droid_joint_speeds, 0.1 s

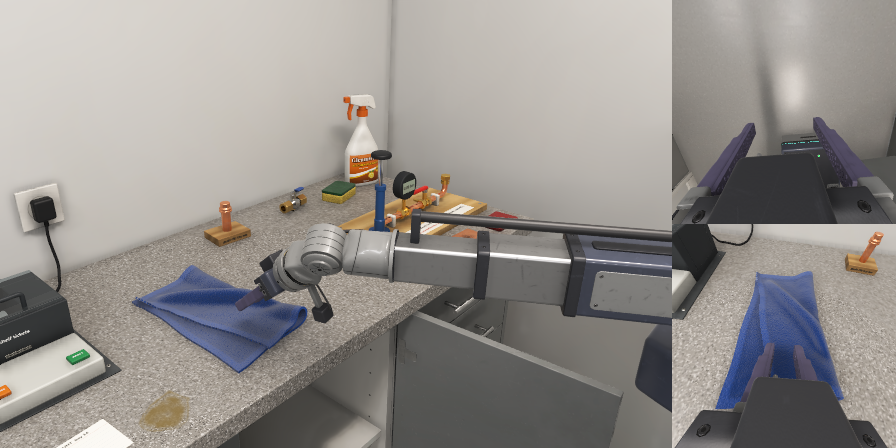R joints 60 95 94 -29 -49 39, 351 -860 979, 2 -75 -66, -100 -3 0, 26. L joints 0 158 185 0 -90 0, 793 169 898, 0 0 -100, 0 -100 0, 80. Torso joints 647. Camera 892 -151 1513, -67 -62 -40, -68 73 -1

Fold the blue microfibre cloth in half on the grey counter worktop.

[0.00, -0.009, -0.009, 0.01, -0.01, -0.01, 0.68, 0.00, 0.000, 0.000, 0.00, 0.00, 0.00, 0.00, 0.000]
